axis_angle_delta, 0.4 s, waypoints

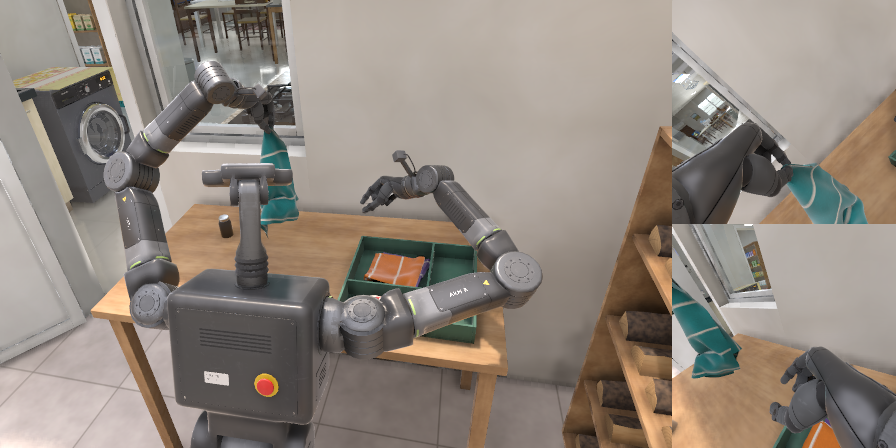R 533 -163 971, -21 74 -64, 96 28 0, 17, tips 15 24 124, 15 70 125, 7 43 74, -10 40 66, -21 39 59. L 550 90 1178, 26 -7 -96, -93 25 -27, 0, tips 15 -42 123, 17 -53 124, 7 -45 63, -10 -43 56, -22 -42 51. Base. Camera -551 -347 1605, 82 21 -53, 20 -98 -6

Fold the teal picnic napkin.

right position: 0.0 0.0 0.0; rotation: -1.00 0.05 -0.03 0.1; gripper: 1.7; thumb: 0.0 0.0 0.0; index: 0.0 0.0 0.0; middle: 0.0 0.0 0.0; ring: 0.0 0.0 0.0; little: 0.1 0.0 0.0
left gripper: 0.0; thumb: 0.2 -0.9 -0.3; index: 0.2 0.9 -0.4; middle: 0.0 0.0 0.0; ring: 0.0 0.0 -0.1; little: 0.0 0.0 0.0
base: 0.0 0.0 0.0
